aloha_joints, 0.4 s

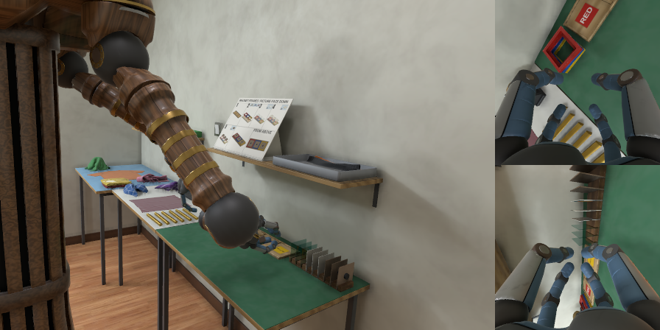R joints 75 49 -137 113 -39 -66 -39, 642 -226 154, 92 -9 -39, -21 73 -65, 28, tips 0 -24 179, 24 0 179, 0 24 178, -24 0 179. L joints -44 60 113 104 -21 -77 -3, 699 325 131, 52 -14 -84, -27 -96 -1, 80, tips 0 49 179, 50 0 179, 0 -50 179, -50 0 179. Torso joints 460. Base. Camera -209 -1042 627, 65 74 -17, 76 -65 5
[-0.776, 1.046, 1.973, 1.815, -0.364, -1.342, -0.057, 0.41, 0.000, 0.049, 0.179, 0.050, 0.000, 0.179, 0.000, -0.050, 0.179, -0.050, 0.000, 0.179, 1.313, 0.857, -2.384, 1.976, -0.674, -1.155, -0.678, 0.14, 0.000, -0.024, 0.179, 0.024, 0.000, 0.179, 0.000, 0.024, 0.178, -0.024, 0.000, 0.179, 0.460, 0.000, 0.000, 0.000]

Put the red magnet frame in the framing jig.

[-0.757, 1.045, 1.973, 1.794, -0.357, -1.335, -0.048, 0.41, 0.000, 0.050, 0.179, 0.050, 0.000, 0.179, 0.000, -0.050, 0.179, -0.050, 0.000, 0.179, 1.308, 0.845, -2.385, 1.955, -0.704, -1.150, -0.660, 0.14, 0.000, -0.024, 0.179, 0.024, 0.000, 0.179, 0.000, 0.024, 0.179, -0.024, 0.000, 0.179, 0.460, 0.000, 0.000, 0.000]
